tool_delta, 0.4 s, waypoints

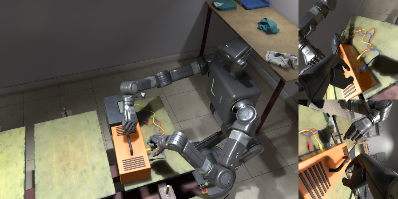R -116 1080 792, -44 85 -29, 54 -1 -84, 17, tips 15 24 124, 15 70 126, 6 43 74, -10 40 66, -21 39 59. L 30 1115 681, -43 88 -21, 28 -9 -95, 10, tips 15 -30 124, 15 -65 126, 7 -44 75, -10 -40 66, -21 -39 59. Base. Camera 1286, 1 73 68, 100 -1 0

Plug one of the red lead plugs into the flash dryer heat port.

R501499500500500498499t500500500i501500500m501500500r500500499l500500500 L541437495507509528501t500500500i500499500m500500500r499500500l501500500 B500500501
